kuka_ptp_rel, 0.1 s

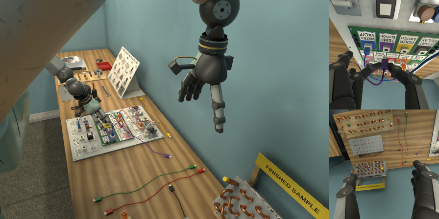R joints 141 20 -127 93 -72 46 65, 540 -146 522, 0 0 -100, 0 100 0, 126, tips 0 -75 145, 23 74 147, 0 74 147, -23 74 147. L joints 71 99 -124 118 -9 -21 2, 361 493 113, 49 1 -87, -6 100 -3, 8, tips 0 14 143, 23 -77 145, 0 -12 144, -23 -77 146. Torso joints 926. Base. Camera 263 -539 807, 34 78 -53, 93 -38 5

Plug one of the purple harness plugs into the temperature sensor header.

R: PTP_REL {A1 0.11, A2 0.13, A3 0.08, A4 0.22, A5 -0.03, A6 -0.03, A7 0.10}
L: PTP_REL {A1 -0.50, A2 -0.67, A3 -0.43, A4 -0.60, A5 1.07, A6 0.07, A7 -0.04}
L: GRIP(0.0)
